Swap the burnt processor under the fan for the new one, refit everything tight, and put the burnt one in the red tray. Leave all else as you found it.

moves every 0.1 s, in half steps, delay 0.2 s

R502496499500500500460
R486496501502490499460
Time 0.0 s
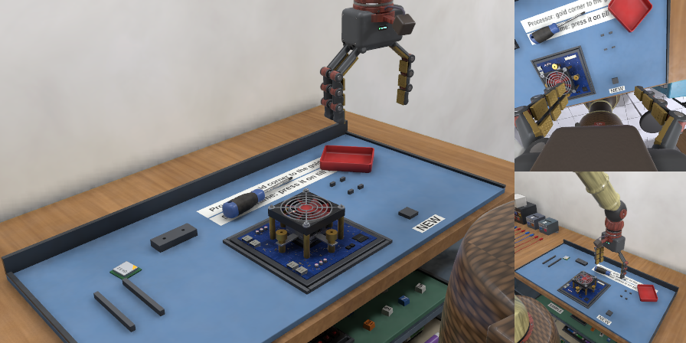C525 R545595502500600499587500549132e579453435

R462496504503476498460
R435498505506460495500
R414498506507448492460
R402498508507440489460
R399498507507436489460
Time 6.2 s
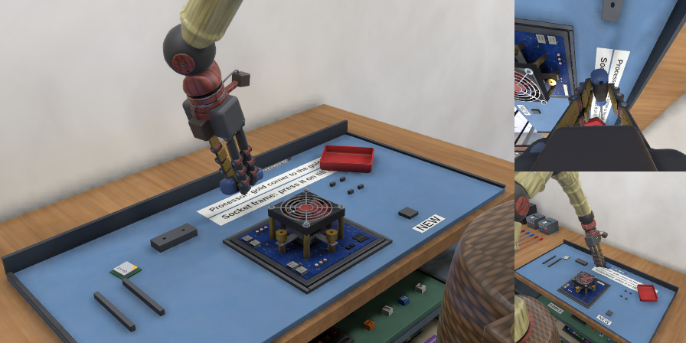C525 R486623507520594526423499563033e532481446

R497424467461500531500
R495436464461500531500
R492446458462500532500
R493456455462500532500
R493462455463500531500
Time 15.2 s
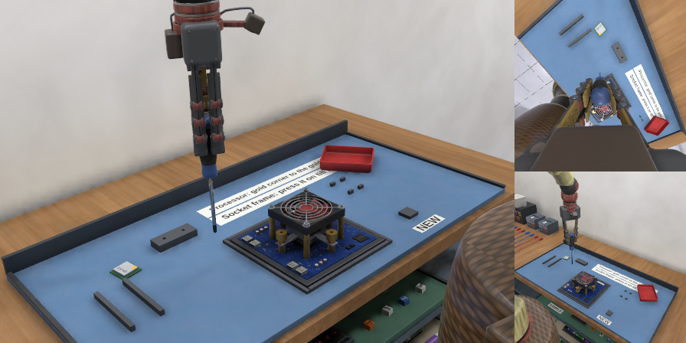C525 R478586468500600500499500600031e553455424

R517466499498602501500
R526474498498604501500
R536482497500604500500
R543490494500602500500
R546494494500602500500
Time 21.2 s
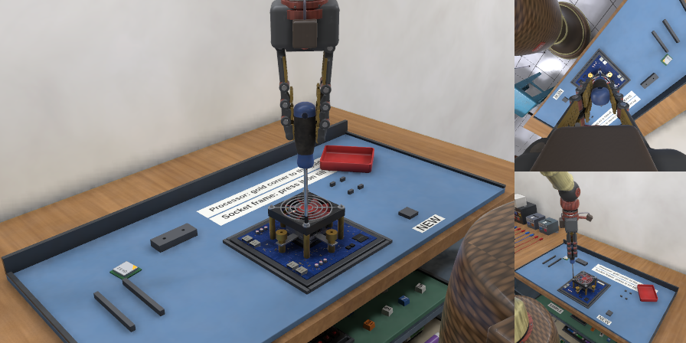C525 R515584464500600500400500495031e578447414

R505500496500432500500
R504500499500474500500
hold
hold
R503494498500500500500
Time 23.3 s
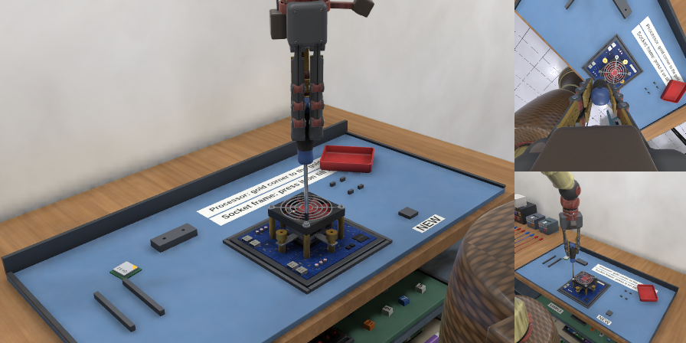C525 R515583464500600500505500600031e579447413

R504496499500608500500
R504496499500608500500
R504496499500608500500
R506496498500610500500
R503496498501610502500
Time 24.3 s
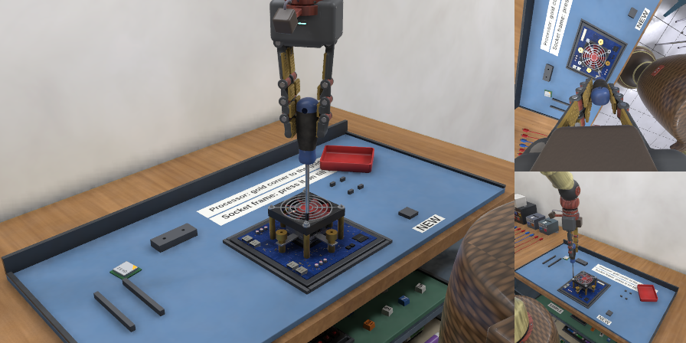C525 R516583464500600500589500455031e579447413

R503508498500516500500
R504506499501460502500
R504502499500416500500
R503500500500396500500
R503500500499390498500
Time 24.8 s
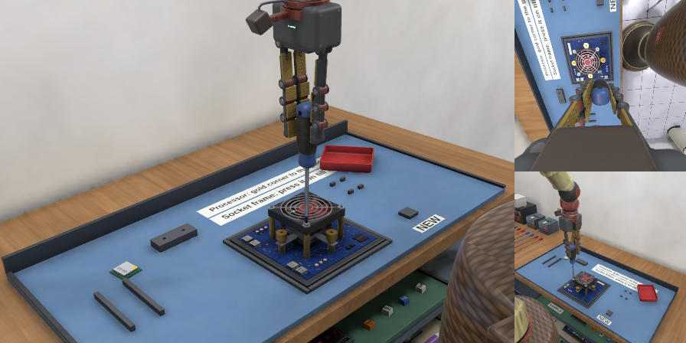C525 R516584464500600500568500426031e579447413

R503500500499390498500
R503500500500390500500
R502500499500390500500
R502500499500388500500
R502500499500388500500
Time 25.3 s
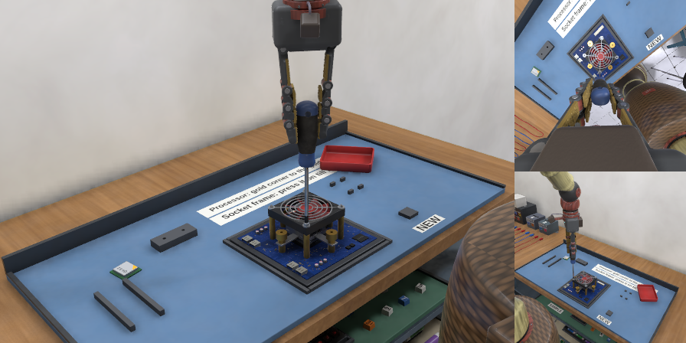C525 R515584465500600500599500514031e579447413

R502500499500390500500
R502500499500390500500
R502500499500390500500
R502500499500390500500
R503500498500390500500
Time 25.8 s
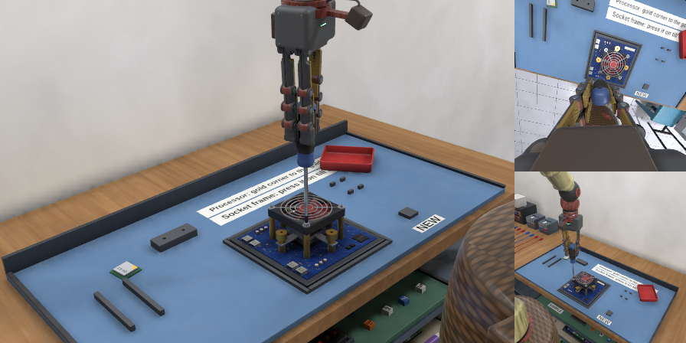C525 R515584465500600501542500591031e578448413

R503500498500388500500
R503500498502388499500
R503500498502390499500
R503500498502390499500
R503500498500390500500
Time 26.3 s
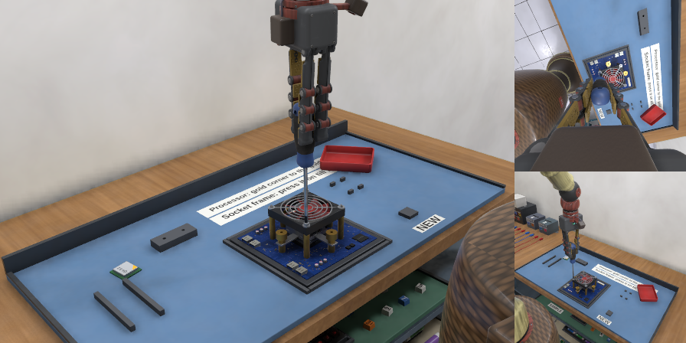C525 R515584464499600500447500584031e578448413

R503500498500390500500
R503500498502390499500
R505500496502388499500
R505500496500388500500
R506500498500396500500
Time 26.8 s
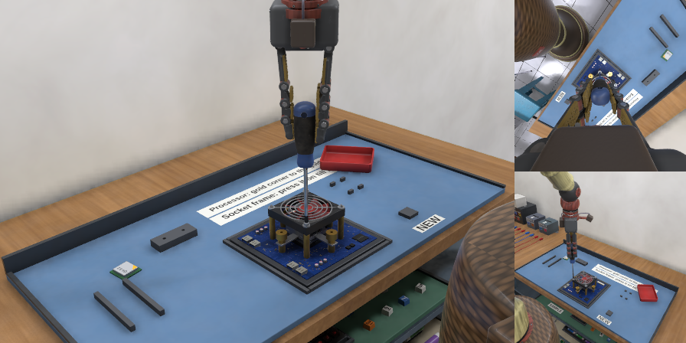C525 R515584464500600500400500502031e578448414

R504500499500434500500
hold
hold
hold
R503494498
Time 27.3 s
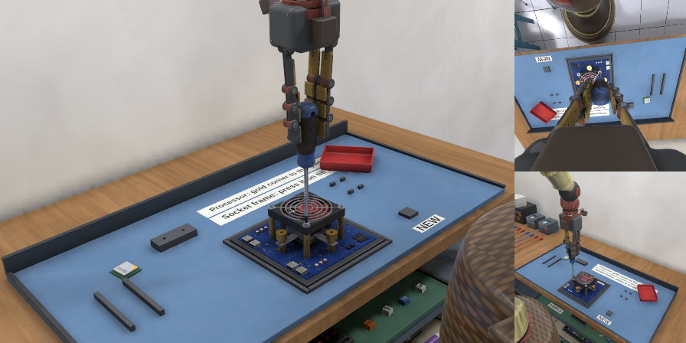C525 R515584464500600500422500438031e578448414

R503488498500506500500
R504486499500542500500
R504492499500582500500
R503496500500604500500
R501496502500608500500
R501496502500608500500
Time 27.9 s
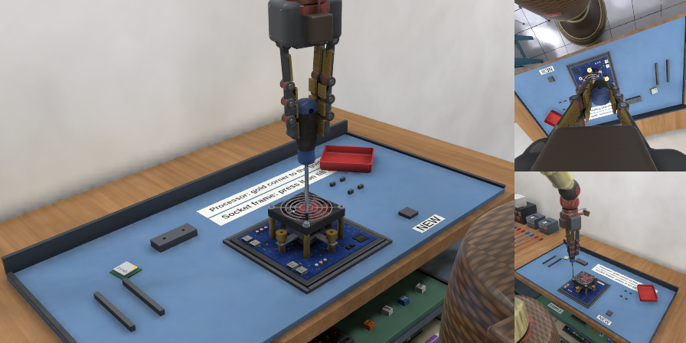C525 R515583464500600500407500464031e579447413

R503496500500608503500
R503496500500608503500
R504496499500610500500
R504498499499610498500
R503498500500608500500
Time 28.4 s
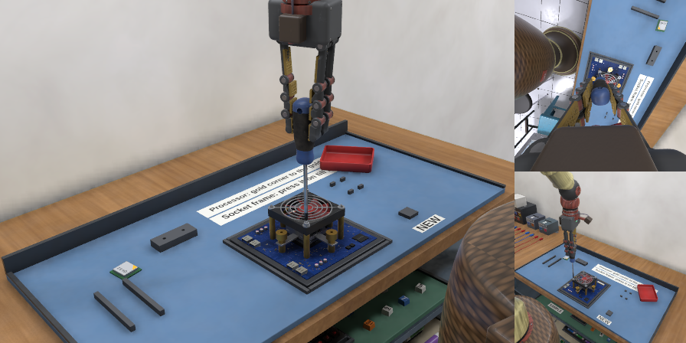C525 R515583464499600500419499558031e579447413

R503496500500608500500
R504496499498608501500
R504496499498608501500
R504496499500608500500
R504496499500608500500
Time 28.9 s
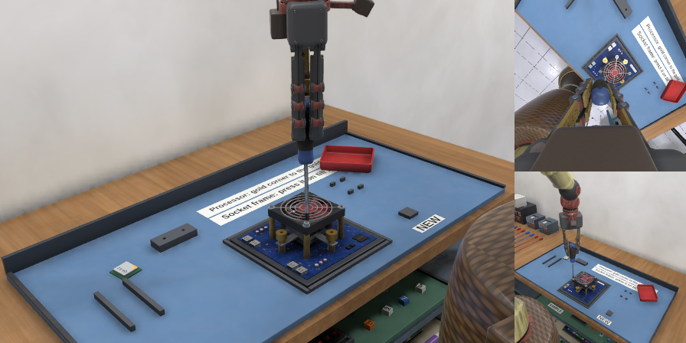C525 R515583464500600500505500600031e579448413

R504496499500608500500
R504496499500610500500
R504496499501610502500
R503498498500608503500
R503496498498608501500
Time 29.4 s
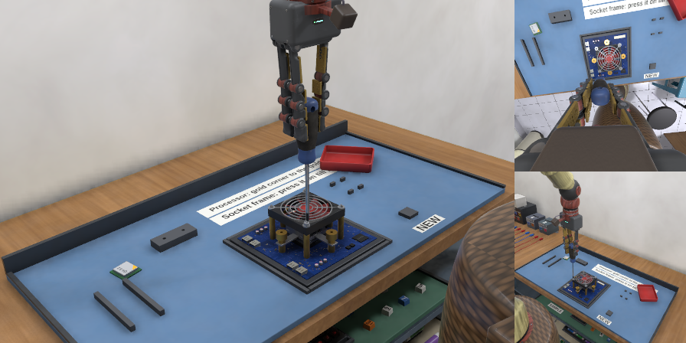C525 R515583464501600500586499550031e579448413

R503496498498608501500
R503496498500608500500
R503496498500608500500
R503498498500602500500
R502504499500564500500e489498509
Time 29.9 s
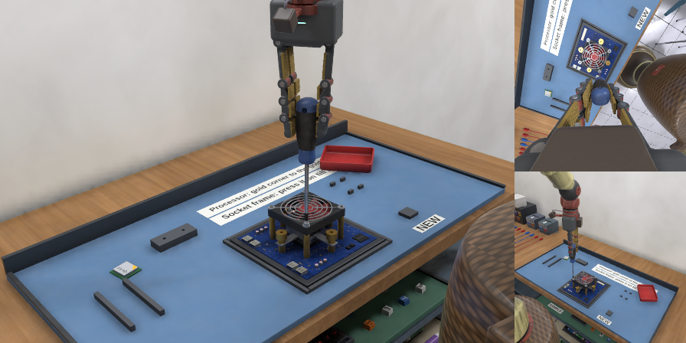C525 R516583464500600500589500455031e579448413

R502510499500518500500
R503506500500460500500
R504502499500416500500
R504500499500394500500
R504500499500390500500
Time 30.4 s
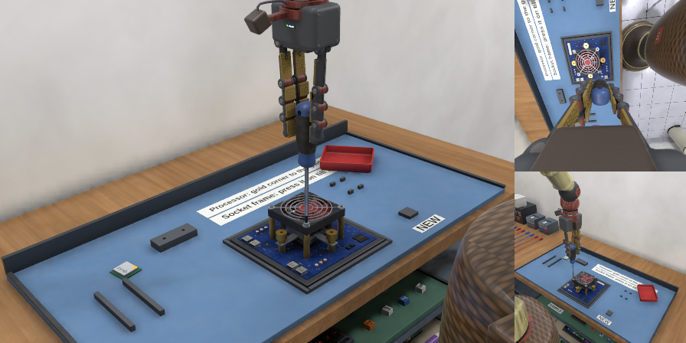C525 R515584464501600500568500426031e578447414

R503500500500390500500
R503500500500390500500
R503500500500390500500
R503500500500390500500
R502500499500390500500
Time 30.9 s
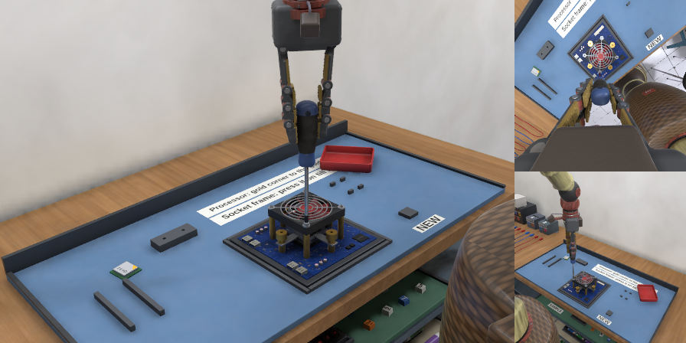C525 R515584464500600500599500514031e578447414

R502500499500388500500
R503500498500388500500
R503500498500390500500
R503500498500390500500
R502500499500390500500
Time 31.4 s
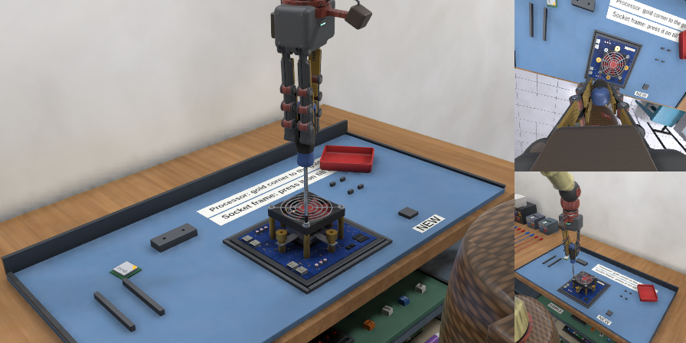C525 R515584465500600500542500591031e578447414

R502500499499390498500
R503500498502390499500
R503500498502390499500
R503500498500390500500
R503500498500388500500
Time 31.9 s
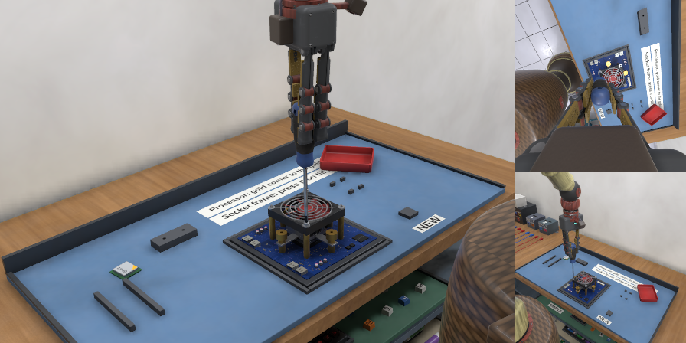C525 R515584464500600500439500579031e578448413

R503500498502388499500
R505500496502390499500
R503500498500390500500
R504500499500390500500
R504500499500396500500
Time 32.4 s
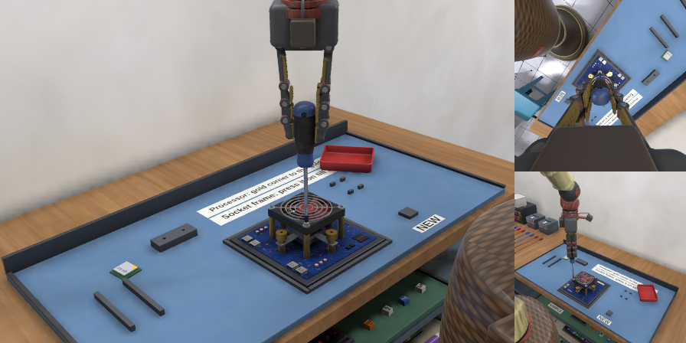C525 R515584464500600500400500502031e578448413

R505500496500434500500
R503500498500474500500
hold
R504500499500498500500
hold
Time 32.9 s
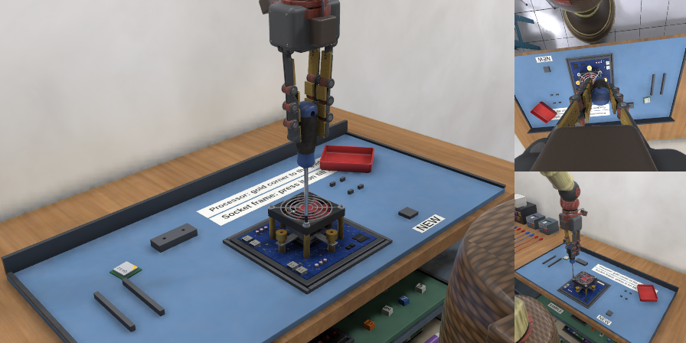C525 R515584464500600500422500438031e578448413

hold
R503494498
R503488498500506500500
R504486499500544500500
R503490500498584501500
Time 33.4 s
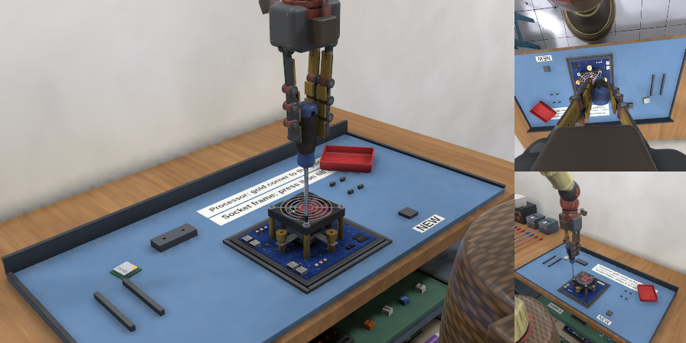C525 R515584464500600500422500438031e578448413

R501494502498604501500
R501496502500608500500
R503496500500608500500
R503496500500608500500
R503496500500608500500
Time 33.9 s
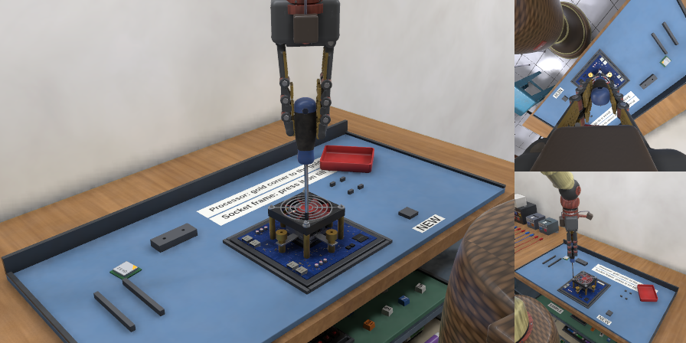C525 R515583464500600500401500513031e579447413

R503496500500608500500
R503496500500608500500
R503496500500608500500
R504498499498610501500
R504498499498610501500
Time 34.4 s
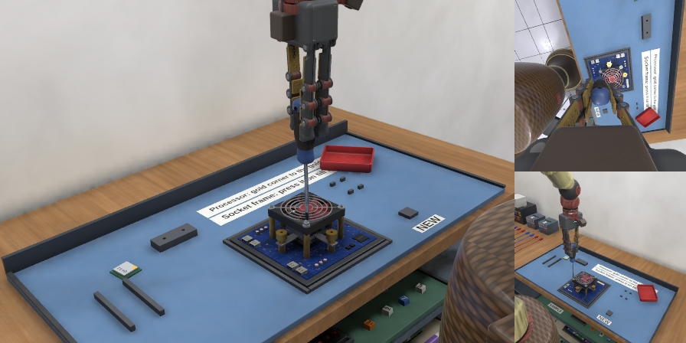C525 R515582464500600500456500590031e579447413

R504496499500608500500
R504496499500608500500
R504496499500608500500
R504496499500608500500
R504496499500608500500
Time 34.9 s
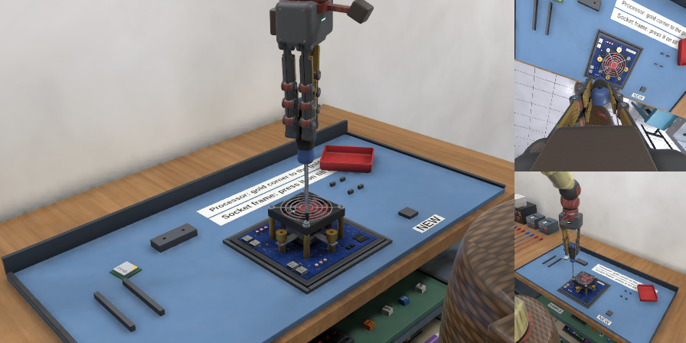C525 R515583464500600500552500586031e579447413

R504496499501608502500
R503496498500610503500
R503496498498610501500
R503496498498608501500
R503496498500608500500
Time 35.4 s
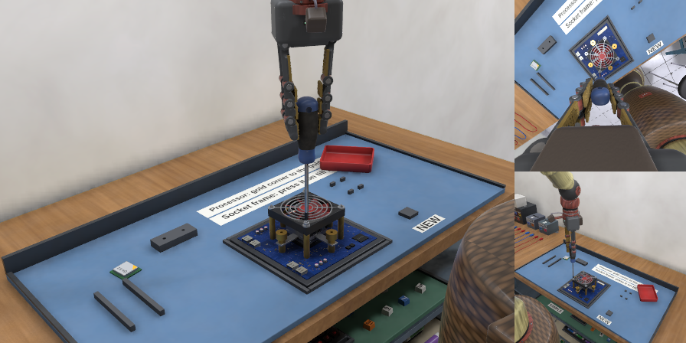C525 R515583464500600500600500503031e579447413

R503496498500608500500
R503498498500602500500
R502504499500564500500
R502510499500516500500
R503506500500460500500
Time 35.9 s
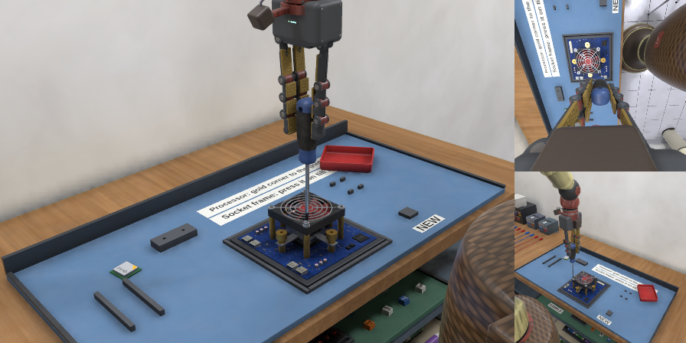C525 R516583464500600500561500421031e579447413

R504500499500416500500
R504500499500396500500
R504500499500392500500
R503500500500390500500
R503500500500390500500
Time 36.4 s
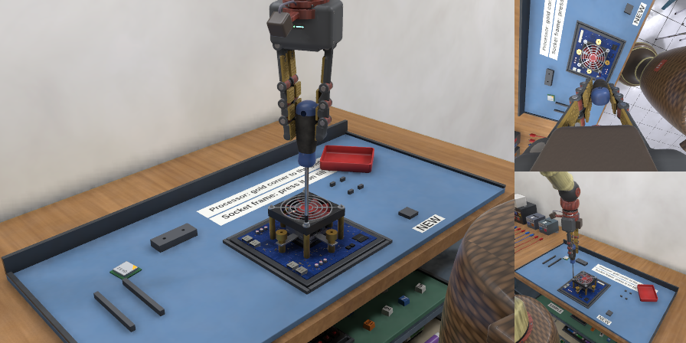C525 R515584464500600500594500465031e579448413

R503500500500390500500
R503500500500390500500
R502500499500390500500
R503500498500390500500
R503500498500390500500
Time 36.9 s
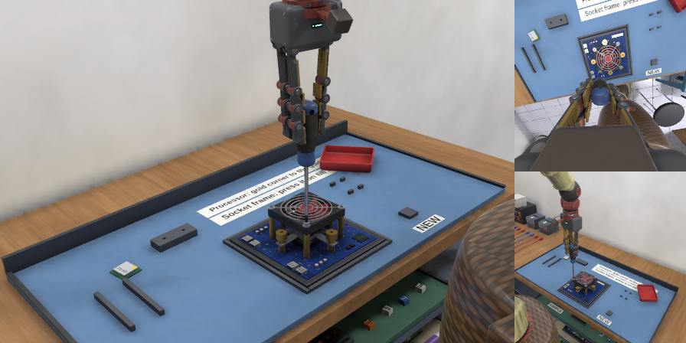C525 R515584465500600500574500568031e578448414

R503500498500390500500
R503500498500390500500
R503500498500390500500
R503500498500392500500
R503500498502392499500
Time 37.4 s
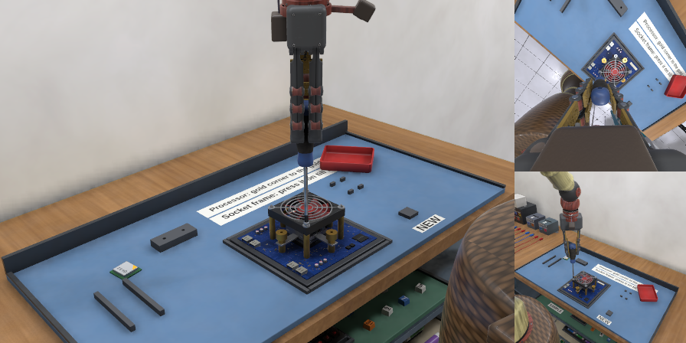C525 R515584465500600500493500600031e579448413

R502500496502390499500
R503500498502390499500
R503500498500390500500
R503500498500390500500
R503500498500390500500
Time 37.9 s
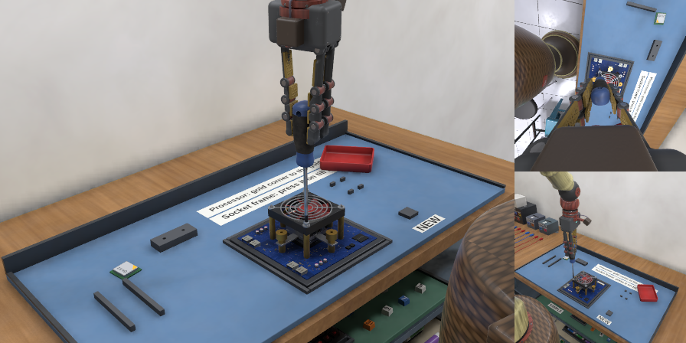C525 R515584464500600500413500549031e579448413

R505500496500390500500
R505500496500390500500
R505500496500398500500
R506500498500434500500
hold
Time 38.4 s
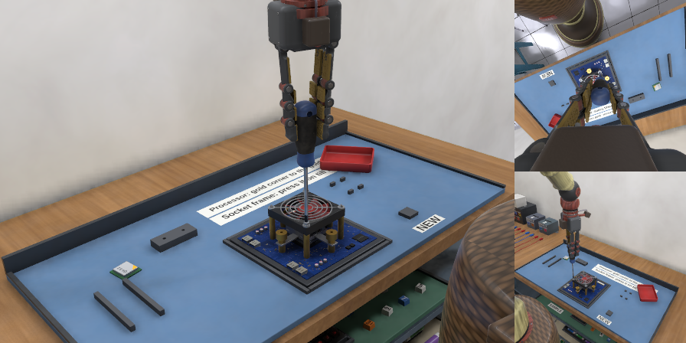C525 R515584464500600500411500454031e578448413

hold
R503500498
hold
R503492498
R504486499500506500500
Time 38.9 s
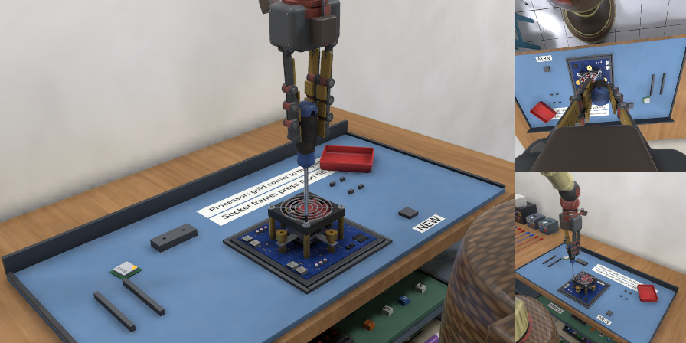C525 R515584464500600500422500438031e578448413

R504486499500542500500
R503492500500584500500
R502498499500604500500
R503498500500608500500
R503496500501608502500
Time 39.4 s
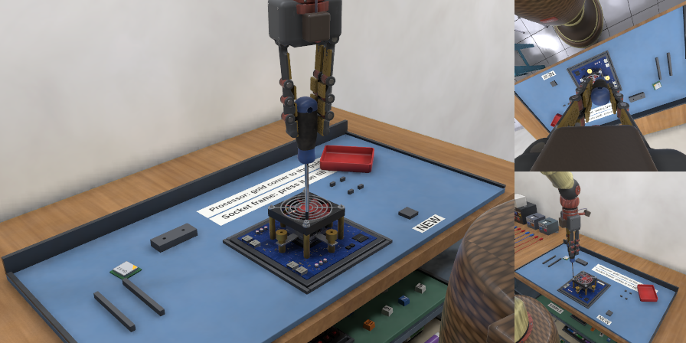C525 R515582464500600500404500474031e579447413

R503496500500608503500
R503496500498608501500
R503496500500610500500
R503496500500608500500
R504498499500608500500
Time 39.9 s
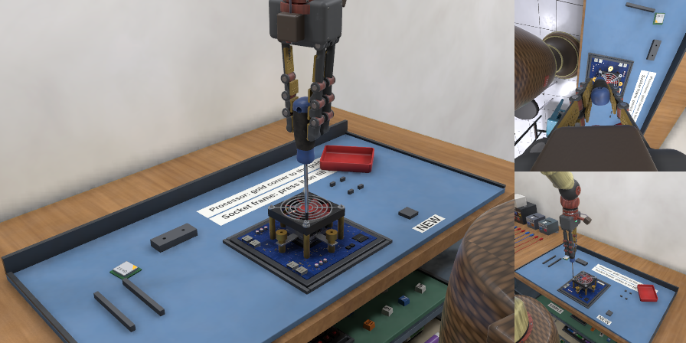C525 R515582464500600500425500566031e579448413

R504498499498608501500
R504496499498608501500
R506496501500608500500
R506496501500610500500
R504496499500610500500
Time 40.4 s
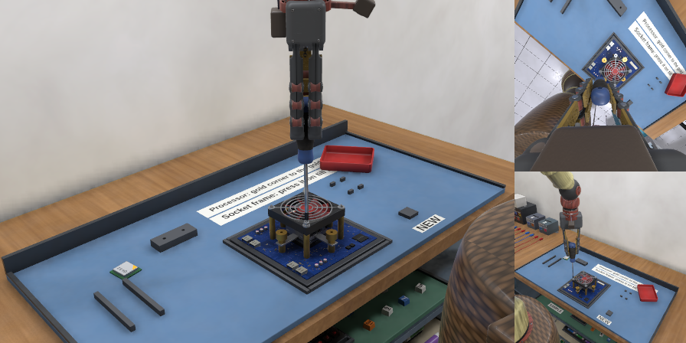C525 R515582465500600500524500597031e579448413

R503496498498608501500
R503496498498608501500
R504496499500608500500
R504496499500608500500
R503496498500608500500
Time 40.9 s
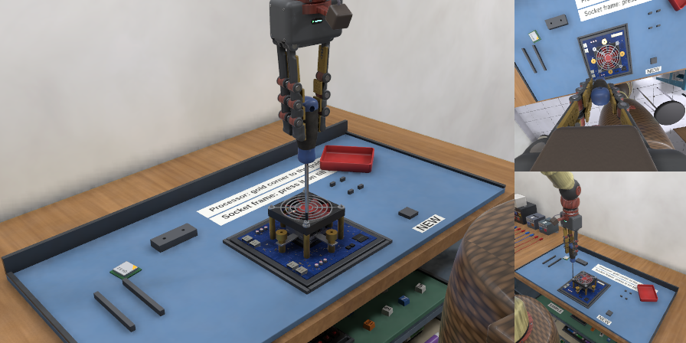C525 R515582464500600500591500542031e579448413

R503496498501608502500
R503496498501608502500
R503498498498610501500
R502498499498602501500
R502504499500564500500
